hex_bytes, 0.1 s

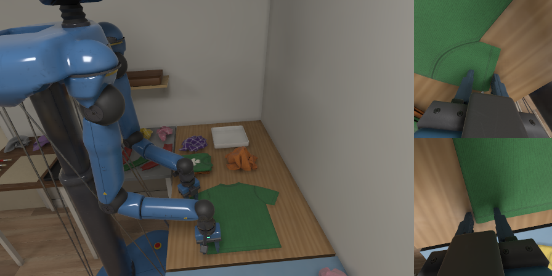R -26 881 585, 7 100 0, 100 -7 7, 44. L -116 880 842, 5 100 4, -81 6 -59, 38. Camera 895, -2 53 85, 100 5 0

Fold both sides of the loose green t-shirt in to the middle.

800800800800800800996800800800800800800992
